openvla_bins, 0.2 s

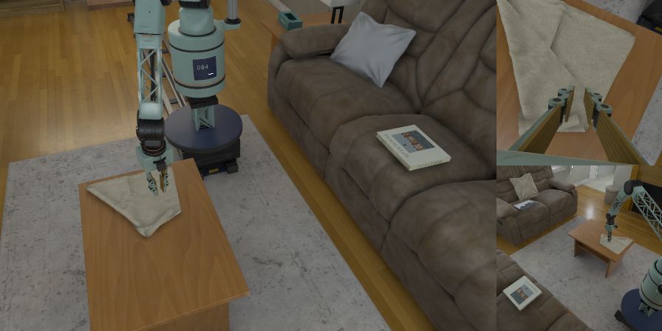R -375 96 1633, -9 67 73, 82 -37 44, 24. Base. Camera 1688, 1 -75 -67

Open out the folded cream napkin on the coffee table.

129 130 127 128 116 115 41 128 128 128
